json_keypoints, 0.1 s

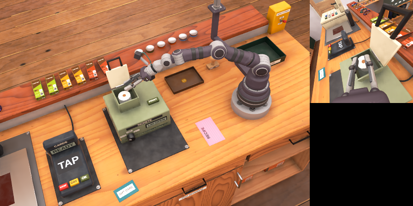R 490 -173 219, 82 -21 -53, -25 -97 0, 18. Camera 653 643 1158, -19 -58 -79, -91 40 -8
{"arm": {"points": [392.0, -147.7, 282.2, 495.2, -155.1, 218.6, 485.7, -191.7, 218.5]}}

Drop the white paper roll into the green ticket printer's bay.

{"arm": {"points": [364.5, -139.7, 323.8, 466.3, -126.1, 250.5, 446.6, -201.4, 250.5]}}
